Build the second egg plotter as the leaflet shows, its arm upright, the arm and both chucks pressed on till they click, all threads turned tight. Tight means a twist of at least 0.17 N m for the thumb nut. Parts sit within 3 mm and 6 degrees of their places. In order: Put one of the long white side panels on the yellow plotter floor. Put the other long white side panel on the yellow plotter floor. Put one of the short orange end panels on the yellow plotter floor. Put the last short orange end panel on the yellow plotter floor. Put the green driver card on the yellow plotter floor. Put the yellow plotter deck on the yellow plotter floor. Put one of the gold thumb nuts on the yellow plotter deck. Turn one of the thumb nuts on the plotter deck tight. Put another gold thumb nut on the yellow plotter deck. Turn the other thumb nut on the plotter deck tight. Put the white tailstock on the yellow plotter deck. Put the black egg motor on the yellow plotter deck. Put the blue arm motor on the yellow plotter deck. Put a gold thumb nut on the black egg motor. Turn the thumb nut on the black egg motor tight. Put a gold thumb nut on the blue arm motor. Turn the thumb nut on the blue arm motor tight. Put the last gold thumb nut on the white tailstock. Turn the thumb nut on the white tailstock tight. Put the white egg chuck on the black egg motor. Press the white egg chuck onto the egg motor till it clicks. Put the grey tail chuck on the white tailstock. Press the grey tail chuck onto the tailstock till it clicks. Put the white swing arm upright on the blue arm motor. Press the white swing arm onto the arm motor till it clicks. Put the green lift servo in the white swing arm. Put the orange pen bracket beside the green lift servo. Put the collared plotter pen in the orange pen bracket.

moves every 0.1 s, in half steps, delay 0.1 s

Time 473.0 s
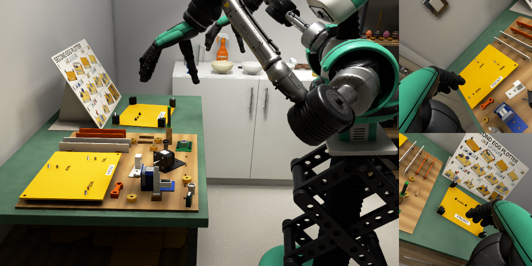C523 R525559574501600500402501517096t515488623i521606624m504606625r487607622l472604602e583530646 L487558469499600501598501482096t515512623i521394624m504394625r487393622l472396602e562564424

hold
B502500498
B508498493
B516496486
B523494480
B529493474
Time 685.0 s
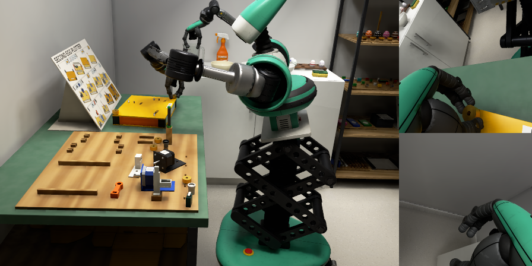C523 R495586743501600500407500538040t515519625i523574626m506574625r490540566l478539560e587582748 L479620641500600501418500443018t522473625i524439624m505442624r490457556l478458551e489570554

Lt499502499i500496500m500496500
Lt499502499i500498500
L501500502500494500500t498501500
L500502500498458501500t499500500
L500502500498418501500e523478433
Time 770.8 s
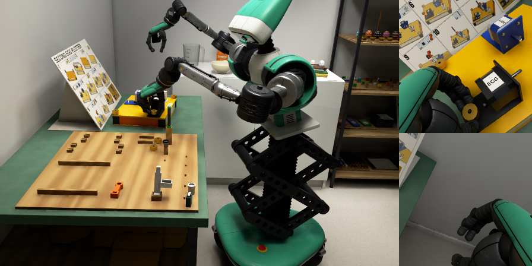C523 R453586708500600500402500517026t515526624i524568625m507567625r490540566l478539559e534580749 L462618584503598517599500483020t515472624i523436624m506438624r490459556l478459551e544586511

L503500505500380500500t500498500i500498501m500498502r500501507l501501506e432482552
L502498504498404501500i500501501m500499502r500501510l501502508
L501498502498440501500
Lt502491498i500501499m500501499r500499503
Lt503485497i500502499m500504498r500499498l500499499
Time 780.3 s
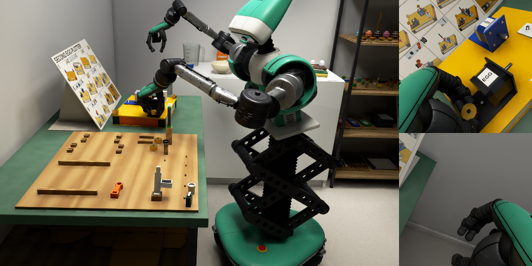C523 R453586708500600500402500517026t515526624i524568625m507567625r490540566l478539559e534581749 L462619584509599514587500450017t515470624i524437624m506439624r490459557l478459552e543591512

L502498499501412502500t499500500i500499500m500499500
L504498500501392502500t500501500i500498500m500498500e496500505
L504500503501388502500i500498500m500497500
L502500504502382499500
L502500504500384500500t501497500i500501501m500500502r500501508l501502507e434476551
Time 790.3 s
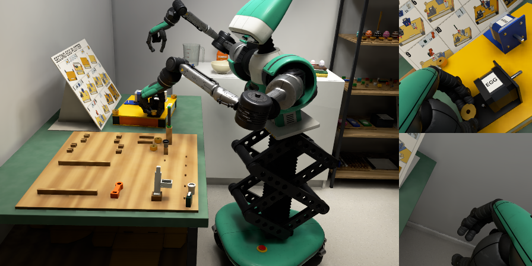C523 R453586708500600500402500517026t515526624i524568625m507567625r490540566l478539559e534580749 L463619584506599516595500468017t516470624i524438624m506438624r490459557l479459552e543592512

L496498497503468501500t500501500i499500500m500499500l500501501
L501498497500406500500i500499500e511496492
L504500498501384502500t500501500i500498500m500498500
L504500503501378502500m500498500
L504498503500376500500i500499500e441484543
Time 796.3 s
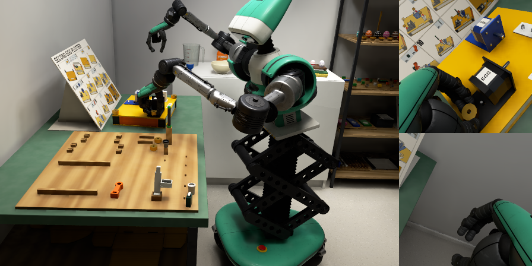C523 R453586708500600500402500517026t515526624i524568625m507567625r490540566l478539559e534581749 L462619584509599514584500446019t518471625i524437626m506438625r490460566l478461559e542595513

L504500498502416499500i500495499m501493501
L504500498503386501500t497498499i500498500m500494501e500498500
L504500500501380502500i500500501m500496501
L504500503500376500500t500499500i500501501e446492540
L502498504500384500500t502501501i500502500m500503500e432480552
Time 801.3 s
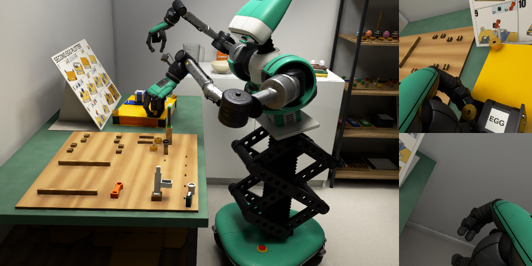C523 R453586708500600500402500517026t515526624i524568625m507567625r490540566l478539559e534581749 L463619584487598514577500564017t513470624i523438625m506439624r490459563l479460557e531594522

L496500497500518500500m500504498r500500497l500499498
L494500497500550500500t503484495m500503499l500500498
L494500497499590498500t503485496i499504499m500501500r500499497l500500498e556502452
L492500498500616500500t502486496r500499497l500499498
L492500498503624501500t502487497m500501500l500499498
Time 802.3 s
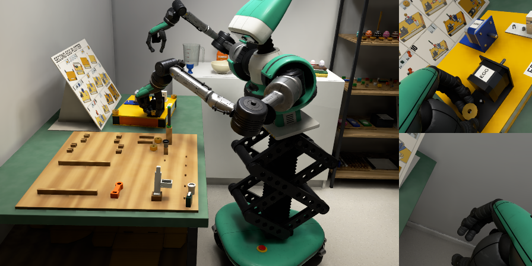C523 R452586708500600500402500517026t515526624i524568625m507567625r490540566l478539559e534580749 L462619584510598515583500445017t517471625i524437625m506440624r490458556l478458551e541598514

L504500498501388502500t498501499i500499499m500498500
L504500500501380502500t499501499i500498499m500497500
L504500503500376500500t500501500i500498500
L505498504500382500500t502499500i500502501m500499501r500502508l501502507
L502498504498414501500t502494499i500500501
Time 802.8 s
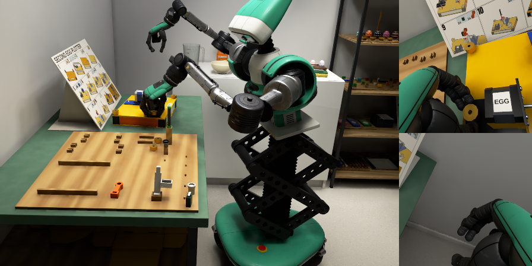C523 R453586708500600500402500517026t515526624i524568625m507567625r490540566l478539559e534580749 L462619583493598517592500538023t513474624i523435625m506437624r490458558l478459553e539596515

L501498502498452501500t502487497i500503499m500504499r500501504l501501504
L500500500499480498500t503481495i499505498m500507498r500499498l500500498
L500500500499494498500t504481495r500500497l501500497
Lt504482495i500505499m500505498r500500497
Lm500505498r500500497l501499498
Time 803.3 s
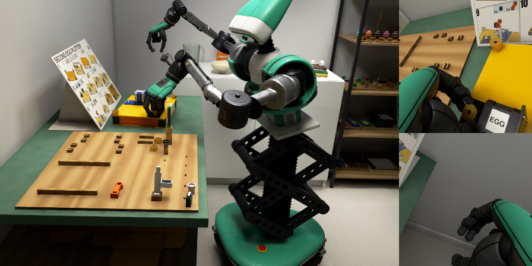C523 R453586708500600500402500517026t515526624i524568625m507567625r490540566l478539559e534580749 L463619584487598514576500565017t512471624i523438624m506439624r490460562l479461556e531595523

Ll500500498
Lt505474491i499508497m499509496r500500497l500500498
Lt506471489i498509496m499511495r500499497l500500498
L497500499500514500500t506470488i498511496m499512495l500499498e510494488
L495500498500534500500
L495500498499550498500r499499499l500499499
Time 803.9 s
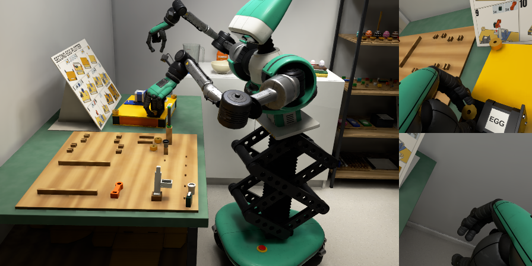C523 R453586708500600500402500517026t515526624i524568625m507567625r490540566l478539559e534580749 L463619584488598514578501563015t512470624i523439624m506440624r491459557l479460553e531595522

L495500498499554498500t506470488l500499499
L496500500500544500500t504470488r499499499
hold
Lt501469487m500508496r500499499
hold
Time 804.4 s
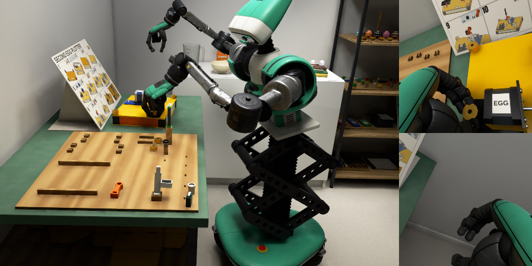C523 R453585708500600500402500517026t515526624i524568625m507567625r490540566l478539559e534581749 L463619583493598517595501533015t516470624i523439624m506443623r490458556l478459551e538596516

Lt500469488
L496500502500506500500
L495500503500524500500
L494500506502542499500
L494500506502554499500
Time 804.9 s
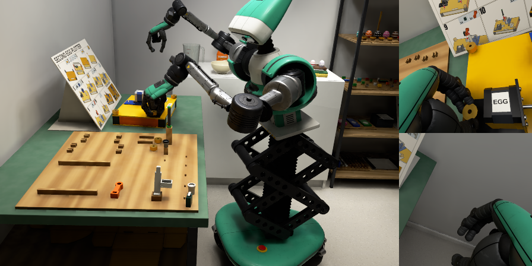C523 R453586708500600500402500517026t515526624i524568625m507567625r490540566l478539559e534581749 L463619583494598517596501527015t515470624i523439624m506442623r490457556l478459551e539596515

L494500506500550500500t499470488m500508497e519498485
L496498505500534500500e511496492
hold
hold
L498498505501502502500
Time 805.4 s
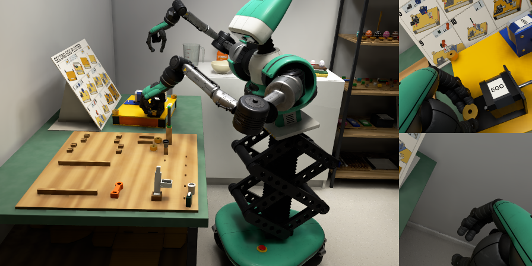C523 R453585708500600500402500517026t515526624i524568625m507567625r490540566l478539559e534580749 L462619583500598518600500497014t515470624i523439624m506443624r490457556l478459551e542596513

hold
Lt498470487
L497500506500514500500
L496500509500530500500
L496498509500542500500
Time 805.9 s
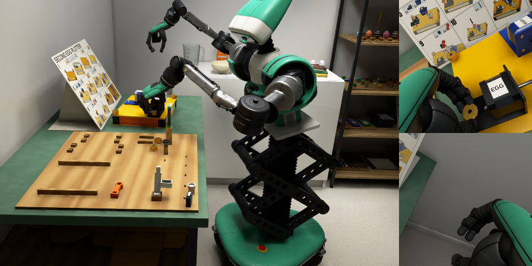C523 R453586708500600500402500517026t515526624i524568625m507567625r490540566l478539559e534580749 L462619583500598518600501494014t514470624i523439624m506443624r490457556l478459551e543596513

L496498509502546499500
L498498508502536499500
hold
L500498509501508502500
hold
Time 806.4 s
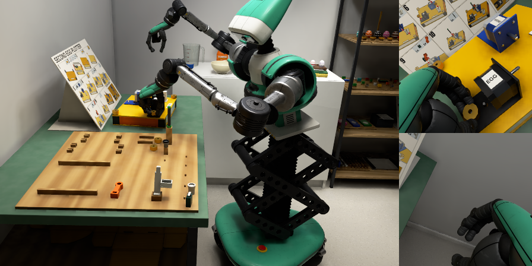C523 R453586707500600500402500517026t515526624i524568625m507567625r490540566l478539559e534580749 L462619583505598517595500468014t514470624i523438624m506443623r490457556l478459551e543597513

hold
L499498512502526499500
L499498514500544500500t498470488m499506497
L500498513500538500500
hold
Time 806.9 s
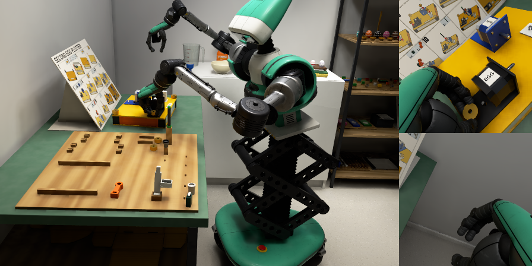C523 R453586707500600500402500517026t515526624i524568625m507567625r490540566l478539559e534580749 L462619584507599516590501455014t514470624i523438624m506443623r490457556l478459551e542598513

hold
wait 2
Lt498484495i499506498m500503499
Lt500501500i499500500m500501500
Li500499500m500499500
Lt500501500i500498500m500498500
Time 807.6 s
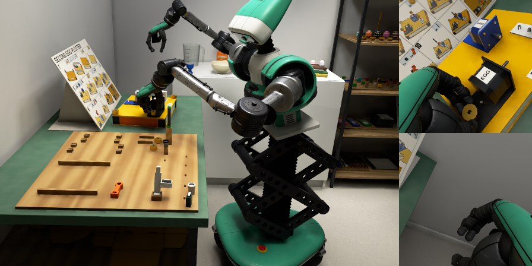C523 R453586708500600500402500517026t515526624i524568625m507567625r490540566l478539559e534580749 L462619584508599515586501450017t514472625i522437625m505443623r490457556l478459551e542598514

Lt500500499i501497500m500497500
Lt500500499i500497500m500497500
Lt501502500i500496501m501492501r500500503l500501502
Lm501490501r500501504l500502505
L498494501t502501500i501499500m502492501r500502507
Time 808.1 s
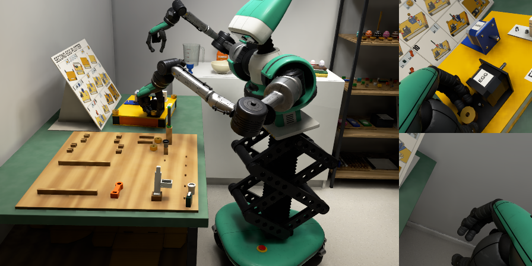C523 R453586708500600500402500517026t515526624i524568625m507567625r490540566l478539559e534580749 L462619585508599515586501449026t514476624i523433625m505436624r490458557l478459552e541598514

L499482498t501499500i501500500m501497501
L498460496r500499503l501500502
L498434492500502500500i500499500r500500502l501500502
L499422480498508501500t500502500i500496500m500498500r500500502e490464503
L505424466496514502500l500500502
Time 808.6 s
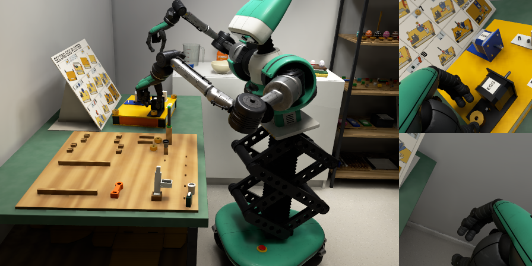C523 R453586708500600500402500517026t515526624i524568625m507567625r490540566l478539559e534580749 L462610584508599515585501448028t515475624i524432625m506431625r490459564l479461557e540595515

L508436442493518504500r500500502
L512452419494522506500m500499500r500501501
L515470399494524506500r500501501
L517484387494524506500
L519496381493524504500
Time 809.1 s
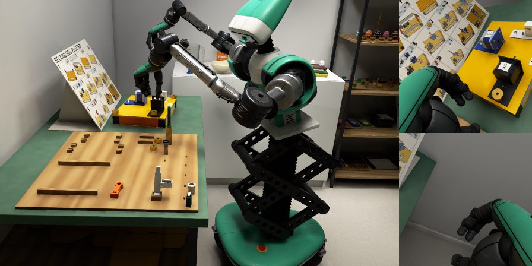C523 R453586708500600500402500517026t515526624i524568625m507567625r490540566l478539559e534580749 L464597565506599509575501433034t515477624i524428625m506429625r490460566l478461559e543590512

L519504381493526504500
L518516389494526506500e534502482
L517528396494526506500e530502484
L514544411496522505500
L510560434496520505500
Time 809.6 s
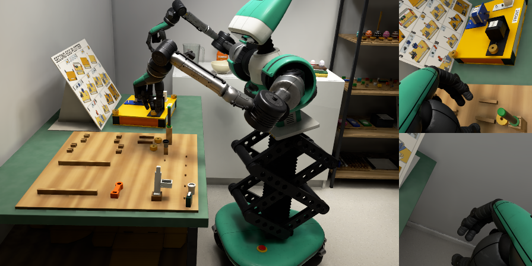C523 R453586708500600500402500517026t515526624i524568625m507567625r490540566l478539559e534581749 L468601537502600503558501419034t515477624i524428625m506429625r490460566l478461559e551591507

L504570457496516505500
L502572478497510504500
L502560490498506501500
L501542497
L500522500
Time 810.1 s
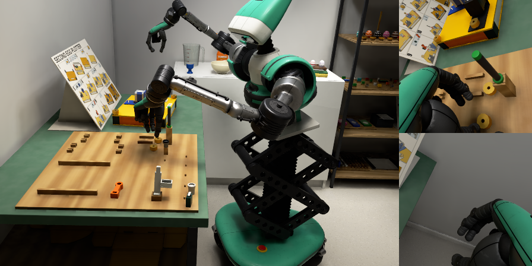C523 R453586708500600500402500517026t515526624i524568625m507567625r490540566l478539559e534581749 L468617529499600501550501413034t515477624i524428625m506429625r490460566l478461559e556596505

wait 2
L500498500
hold
L500502500
L499512498
L500526496
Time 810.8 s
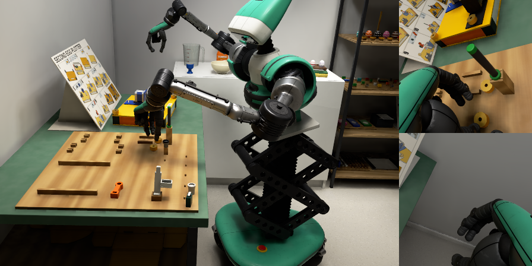C523 R453586708500600500402500517026t515526624i524568625m507567625r490540566l478539559e534581749 L468619529499600501550501413034t515477624i524428625m506429625r490460566l478461559e556597505

L500538496
L500542496
L501534497
L502522499499498503500
L500510500
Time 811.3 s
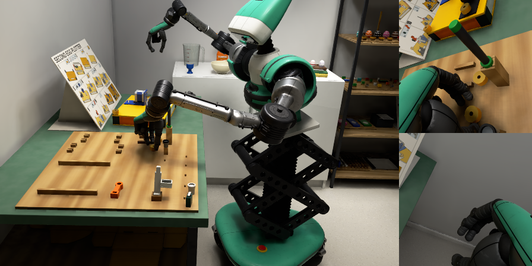C523 R453586708500600500402500517026t515526624i524568625m507567625r490540566l478539559e534581749 L468627528500600501550501413034t515477624i524428625m506429625r490460566l478461559e558600505

hold
L500500500
Lt500497500i500502500m500503500
Lt500495500i500505500m500505500
hold
Lt500496500i500505500m500505500
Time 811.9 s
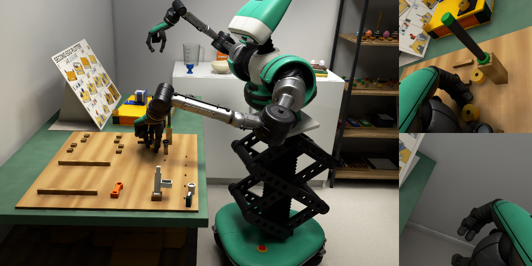C523 R453586708500600500402500517026t515526624i524568625m507567625r490540566l478539559e534581749 L468629528498600500550501414029t515475624i524430625m506431625r490460566l478461559e559600505

Lt500496500i500505500m500505500
Lt500496500i500505500m500505500
Lt500496500i500505500m500505500
Lt500501500i499500500m500505500
Lt500495499i499503499m500502499
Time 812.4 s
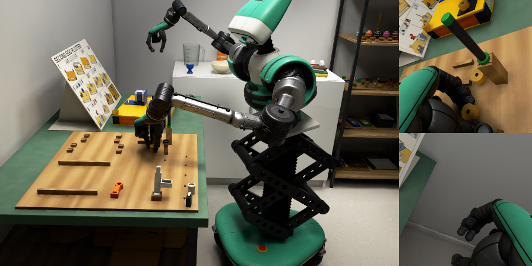C523 R453586708500600500402500517026t515526624i524568625m507567625r490540566l478539559e534581749 L468629528498600500550501414019t515471625i524436626m506438626r490460566l478461559e559600505

Lt501489497i499505498m500503498r500500497l501500498
Lt501488497
L500496500r500500497l501499497
L500490500t501489497i499505499m499505498r500500497e497490499
L500480500i499506499r500500497l500500498
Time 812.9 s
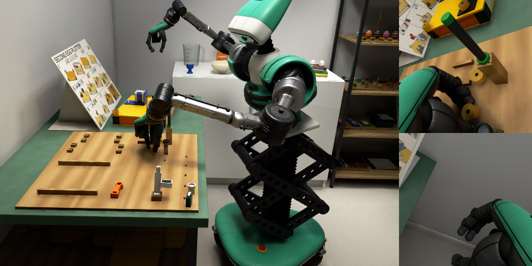C523 R453586708500600500402500517026t515526624i524568625m507567625r490540566l478539559e534581749 L468629528498600500550501414017t515470624i524437625m507438625r490460563l479460557e559600505

L500472500r500500497l500500498
L501472502
L501476502r500499497l500499498
L502486499
hold
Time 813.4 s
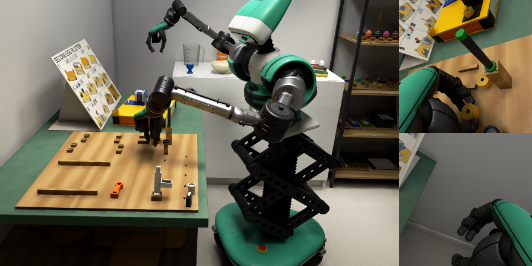C523 R453586708500600500402500517026t515526624i524568625m507567625r490540566l478539559e534581749 L468623528498600500550501414017t515470624i524437626m506439625r490460560l479460554e558598505

L500498500r500499498l500499498
hold
hold
L500486500500498500500r499499499
L502468499500494500500
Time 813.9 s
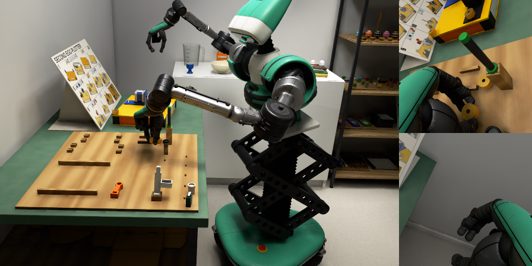C523 R453586708500600500402500517026t515526624i524568625m507567625r490540566l478539559e534581749 L468622528498600500550501414017t515470624i524437626m506439625r490459557l478458551e558597505

L502440499500486500500
L502424499500480500500
L500424500500472500500
L498438501500466500500
L498458501500464500500
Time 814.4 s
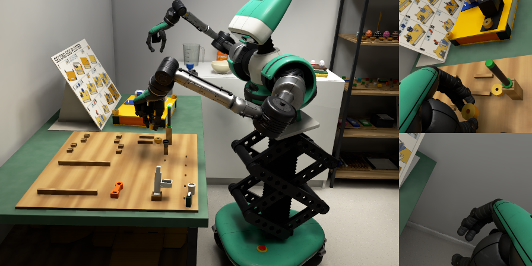C523 R453586708500600500402500517026t515526624i524568625m507567625r490540566l478539559e534581749 L468609528498600500561501421017t515470624i524437626m506439625r490458556l478458551e558594504

L500476500500466500500
L501488502500474500500
L501494502500484500500
L501498502500492500500
Le505492497
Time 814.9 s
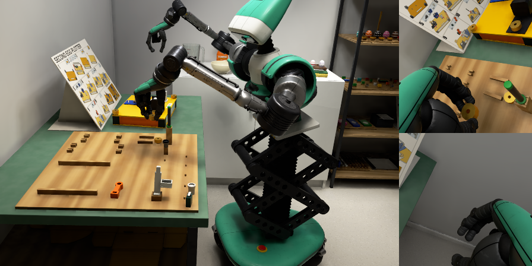C523 R453586708500600500402500517026t515526624i524568625m507567625r490540566l478539559e534581749 L468603528499600500579501439017t515470624i524437626m506439625r490458556l478458551e560592503

hold
hold
hold
Le502492499
Le510482497
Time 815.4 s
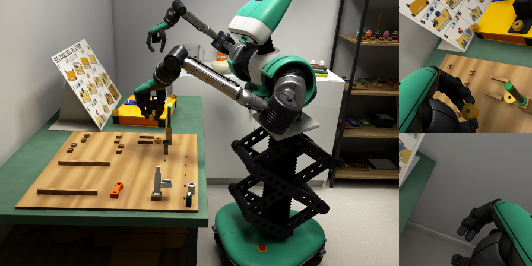C523 R453586708500600500402500517026t515526624i524568625m507567625r490540566l478539559e534581749 L468603528499600500580501440017t515470624i524437626m506439625r490458556l478458551e561591503

Le512468496
Le516464496
L502498499e514466497
Le512470498
Le511470499
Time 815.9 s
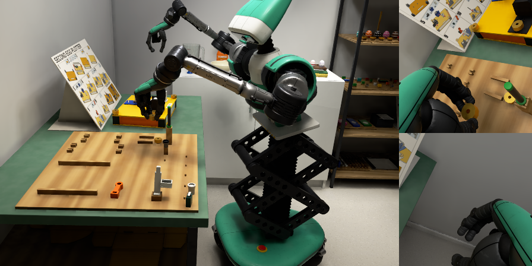C523 R453586708500600500402500517026t515526624i524568625m507567625r490540566l478539559e534580749 L468603528499600500580501440017t515470624i524437626m506439625r490458556l478458551e564584502

Le509468500
Le507468501
Re503500501 Le508468502
Re499500498 L500498500t501490498i499507498m500504499r500499499e508468502
Le507468505
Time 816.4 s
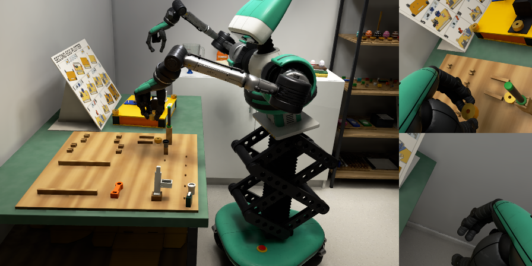C523 R453586708500600500402500517026t515526624i524568625m507567625r490540566l478539559e534580749 L468603528499600500580501440017t515470624i524437626m506439625r490458556l478458551e567576502

Le507470505
Le506468506
hold
hold
L502500499
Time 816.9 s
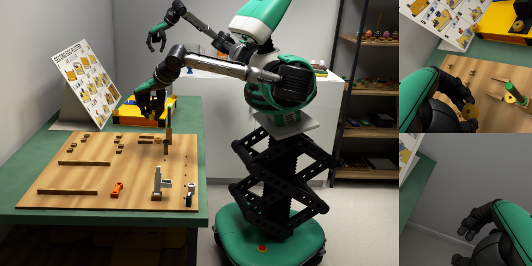C523 R453586708500600500402500517026t515526624i524568625m507567625r490540566l478539559e534581749 L468602528499600500580501440017t515470625i524437626m506439626r490457556l478458551e568569503

hold
hold
hold
B500500498
B500500490
B500500477
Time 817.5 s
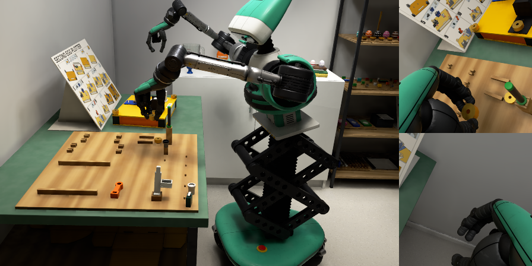C523 R453586708500600500402500518026t515526624i524568625m507567625r490540566l478539559e534581749 L468603528499600500580501440017t515470625i524437626m506439626r490457556l478458551e568569503

B500500463
B500500451
B500500440
B500500431
B500500424
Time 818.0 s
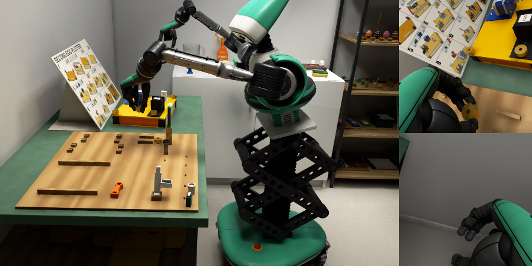C523 R467586729500600500406500533026t515526624i524568625m507567625r490540566l478539559e550581756 L453603549499600500569501428017t515470625i524437626m506439626r490457556l478458551e551569508

B501500419
B501500418
B500500420
B500500425
B500500431
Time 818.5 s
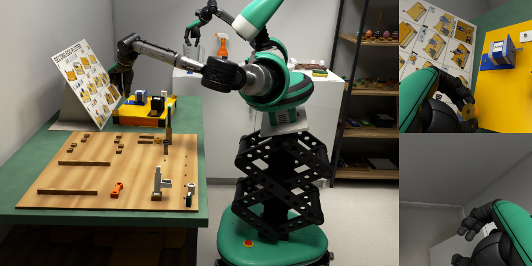C523 R498586760500600500418500558026t515526624i524568625m507567625r490540566l478539559e586581763 L436603591499600500547501412017t515470625i524437626m506439626r490457556l478458551e519569524

B500500440
B500500451
B500500465
B500500479
hold
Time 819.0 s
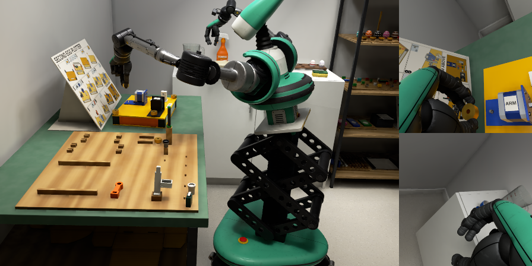C523 R522586775500600500430500571026t515526624i524568625m507567625r490540566l478539559e611581762 L431603619499600500531501405017t515470625i524437626m506439626r490457556l478458551e499569540

hold
hold
hold
hold
L503502501502496499500
L504510503501492497500
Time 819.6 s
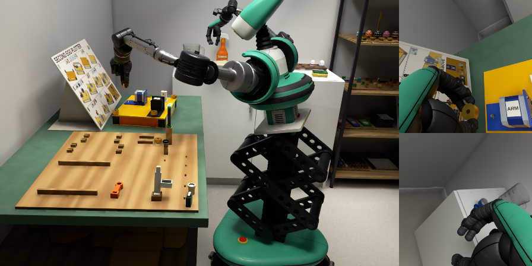C523 R523586775500600500430500572026t515526624i524568625m507567625r490540566l478539559e613581761 L431603620499600501530501405017t515470625i524437626m506439626r490457556l478458551e498569542

L505526504503488496500
L507542505504488495500
L506550503503490496500
L504550503501492497500
L501536502
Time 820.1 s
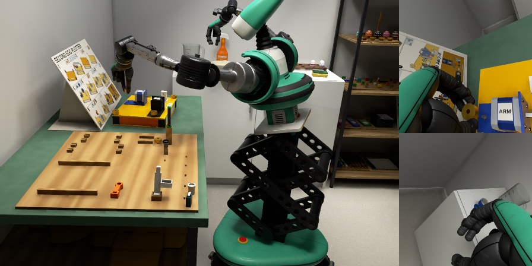C523 R523586775500600500430500572026t515526624i524568625m507567625r490540566l478539559e613581761 L432610621502600503538502408017t515470625i524437626m506439626r490457556l478458551e499572540

L502522499
L502508499
hold
hold
hold
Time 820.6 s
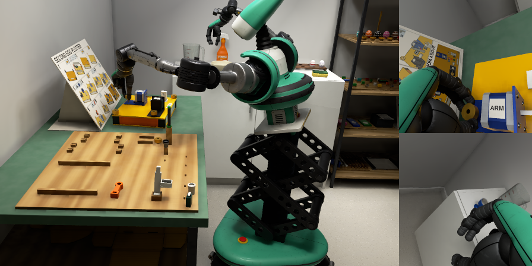C523 R523586775500600500430500572026t515526624i524568625m507567625r490540566l478539559e613581761 L432616621503600503540502408017t515470625i524437626m506439626r490457556l478458551e499574539

hold
hold
L501498502
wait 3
L500502500
L498506501
L498508501
L500510500
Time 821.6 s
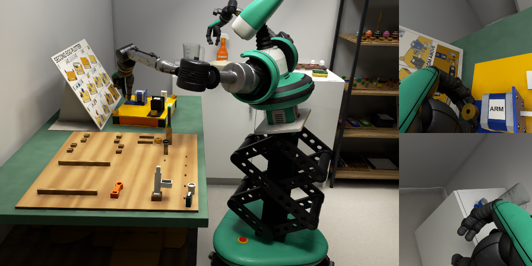C523 R523586775500600500430500572026t515526624i524568625m507567625r490540566l478539559e613581761 L432616621503600503540502408017t515470625i524437626m506439626r490457556l478458551e499574539

L502510499
L502508499
hold
hold
hold
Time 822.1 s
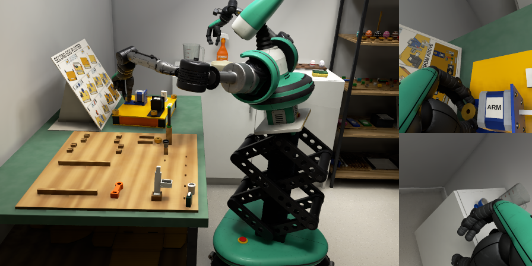C523 R523586775500600500430500572026t515526624i524568625m507567625r490540566l478539559e613581761 L432618621503600503540502408016t514470625i524437626m506439625r490457556l478458551e499574539

L500502500
Lt502489497i498508497
L499504498499500498500t502487496i498509497m500505498
Lt502486496
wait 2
L501500502498534505500t502484495i499510497m500506498e490496512
L504500503498570508500t502483495
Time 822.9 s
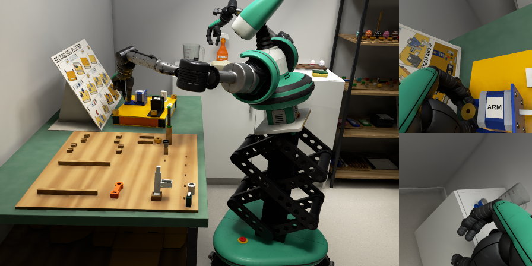C523 R523586775500600500430500572026t515526624i524568625m507567625r490540566l478539559e613581761 L432618621503600502539501408016t515469624i523437625m506440625r490457556l478458551e499574539

L502500504498590505500i499511496m500506497
L502500504499592503500e455494560
L503500501500594500500
L503500501500588500500t501487496i498508497m500504498
L503500501500558500500t501496499i499503499m500502499
